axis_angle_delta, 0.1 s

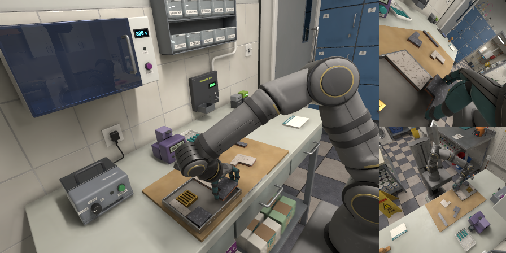R 377 109 58, 0 -10 -99, -1 -99 10, 71, tips 13 -1 105, 17 82 105, 3 83 105. Base. Camera 61 484 494, 69 -59 -41, -69 -72 -13

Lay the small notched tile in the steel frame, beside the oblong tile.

position: 0.0 0.0 -0.2; rotation: -0.11 0.99 -0.01 0.3; gripper: 5.6; thumb: 0.1 2.2 0.0; index: 0.0 -1.4 0.1; middle: 0.0 -0.9 0.0
base: 0.0 0.0 0.0
